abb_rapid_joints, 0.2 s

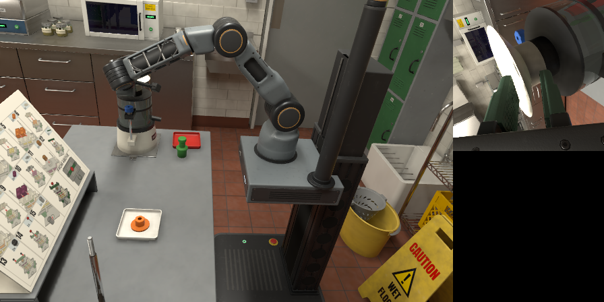R joints -6 36 82 -61 81 27, 586 -112 1100, 0 -87 -49, -1 49 -87, 26. Torso joints 521. Base. Camera 356 991 1555, -10 -84 -54, -99 6 9
MoveAbsJ [-5.6,36.0,81.9,-61.5,81.0,26.5], vmax, fine, tool0;
g_MoveTo 26.5;
Set_torso [521.1];
Set_base [0.0,0.0,0.0];

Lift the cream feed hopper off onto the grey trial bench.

MoveAbsJ [-5.6,35.9,81.9,-61.5,81.0,26.6], vmax, fine, tool0;
g_MoveTo 0.5;
